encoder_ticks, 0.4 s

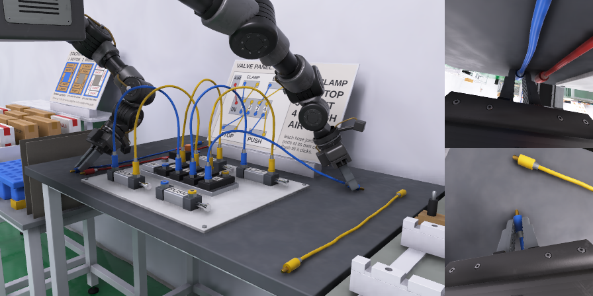R joints 68 19 -123 29 -42 -9 -15, 688 -468 11, 32 -40 -86, -78 -63 0, 14. L joints 66 9 -123 78 -71 27 151, 276 165 7, -74 8 -67, -11 -99 0, 15. Torso joints 883. Camera -284 -935 345, 70 67 -23, 69 -72 1
2824,2265,652,2374,1568,1951,1881,14,2797,2156,648,2930,1238,2356,3766,15,883

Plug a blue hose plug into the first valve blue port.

2822,2263,652,2367,1568,1956,1879,0,2821,2199,675,3026,1250,2314,3772,0,883
